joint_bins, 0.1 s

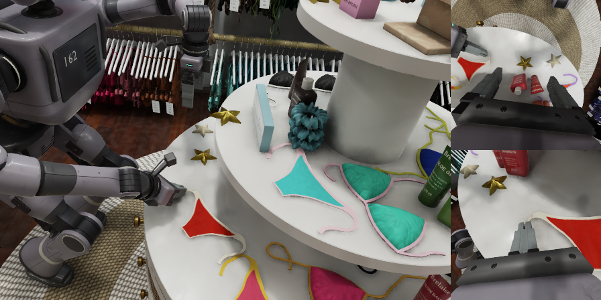R joints 94 56 -122 102 -56 15 -46, 500 -182 19, 40 66 -64, 86 -51 1, 2. L joints 109 2 -91 64 108 -98 63, 478 -4 222, 0 0 -100, 0 100 0, 94. Torso joints 193. Camera 700 -863 743, -10 77 -63, 97 21 10

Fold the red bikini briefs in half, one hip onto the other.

128 128 128 128 128 128 128 1 128 128 128 128 128 128 128 255 128
